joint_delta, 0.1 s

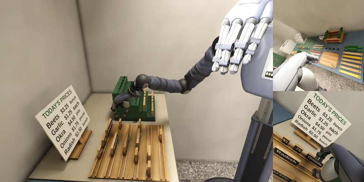R joints -6 36 25 106 13 -77 36, 441 -573 149, 6 -7 -100, 66 -75 9, 22, tips 15 28 125, 24 65 125, 7 65 125, -10 41 65, -22 39 59. L joints 118 7 -81 87 81 -97 79, 504 -68 536, 0 0 -100, -100 0 0, 96, tips 15 12 123, 21 -106 124, 4 -106 125, -13 -107 122, -28 -104 102. Torso joints 803. Base. Camera 900 52 633, -62 -67 -41, -72 69 -3

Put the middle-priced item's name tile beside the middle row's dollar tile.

R595488411418476489514501t500500500i500500500m500500500r500500500l501500500 L500501500501501500500500
